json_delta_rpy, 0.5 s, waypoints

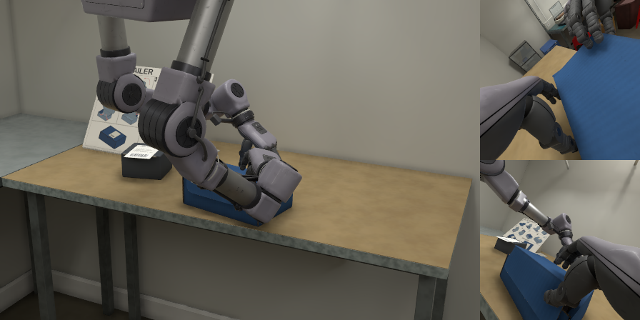R 238 -32 907, 20 66 -73, 58 52 63, 54, tips 18 11 125, 23 80 126, 5 80 125, -11 40 66, -27 38 60. L 373 61 864, 0 0 -100, -23 97 0, 80, tips 15 1 125, 25 -94 126, 5 -94 125, -11 -40 66, -27 -38 59. Base. Camera -715 -1015 1415, 65 69 -32, 73 -69 1

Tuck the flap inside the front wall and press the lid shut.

{"right": {"position": {"x": -3.9, "y": 0.1, "z": 3.0}, "rotation": {"roll": -1.7, "pitch": 4.5, "yaw": -2.4}, "grip": 0.49, "thumb": {"thumb_x": -9.6, "thumb_y": 7.4, "thumb_z": -0.8}, "index": {"index_x": -0.1, "index_y": 0.2, "index_z": 0.0}, "middle": {"middle_x": 0.0, "middle_y": -0.1, "middle_z": 0.0}, "ring": {"ring_x": -0.1, "ring_y": 0.0, "ring_z": 0.1}, "little": {"little_x": 0.0, "little_y": 0.0, "little_z": 0.1}}, "left": {"position": {"x": -1.3, "y": -0.6, "z": -0.1}, "rotation": {"roll": 0.0, "pitch": 0.1, "yaw": -0.4}, "grip": 0.84, "thumb": {"thumb_x": 0.3, "thumb_y": -0.3, "thumb_z": -0.5}, "index": {"index_x": 0.0, "index_y": -2.0, "index_z": -1.0}, "middle": {"middle_x": 0.0, "middle_y": -0.2, "middle_z": 0.0}, "ring": {"ring_x": 0.0, "ring_y": 0.0, "ring_z": 0.1}, "little": {"little_x": -0.3, "little_y": 0.1, "little_z": 0.1}}, "base": {"forward": 0.0, "left": -0.1, "turn_left": 0.0}}
